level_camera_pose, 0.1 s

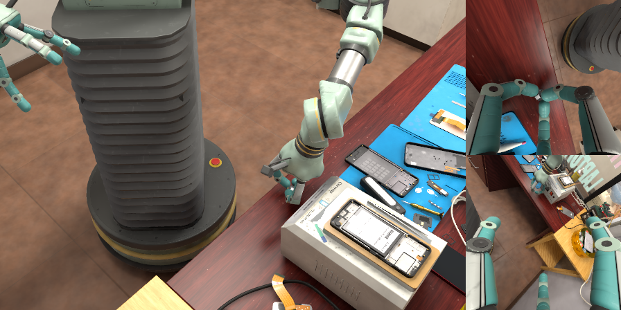R -327 510 680, 74 62 -25, -24 -11 -96, 142, tips 0 -82 147, 71 41 147, -71 41 147. L 122 807 651, -18 98 11, -85 -21 48, 12, tips 0 6 130, 17 -8 132, -17 -8 132. Camera 822, 0 73 68, 100 0 0
R418627420574562475476489404142t500500500i500500500m500500500 L531702413482598511415479548012t500500500i500500500m500500500

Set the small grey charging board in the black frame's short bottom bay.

L530700413482598510414480547000i495501498m505501498
